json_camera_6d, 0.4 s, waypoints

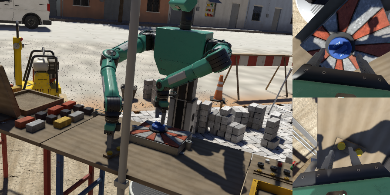R -180 230 1479, -10 95 30, 9 -29 95, 42. L 79 125 1732, -10 95 29, 27 31 -91, 91. Base. Camera 748, 9 -95 -30
{"right": {"position": [-0.180, 0.230, 1.479], "rotation": [-0.991, -0.123, 0.058, 0.092, -0.288, 0.953], "gripper": 0.042}, "left": {"position": [0.079, 0.125, 1.732], "rotation": [0.957, 0.013, 0.291, 0.273, 0.308, -0.911], "gripper": 0.091}, "base": [0.000, 0.000, 0.000]}

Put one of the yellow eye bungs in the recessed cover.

{"right": {"position": [-0.182, 0.259, 1.488], "rotation": [-0.991, -0.124, 0.058, 0.092, -0.288, 0.953], "gripper": 0.042}, "left": {"position": [0.089, 0.120, 1.695], "rotation": [0.631, -0.166, 0.758, 0.770, 0.256, -0.585], "gripper": 0.091}, "base": [0.000, 0.000, 0.000]}
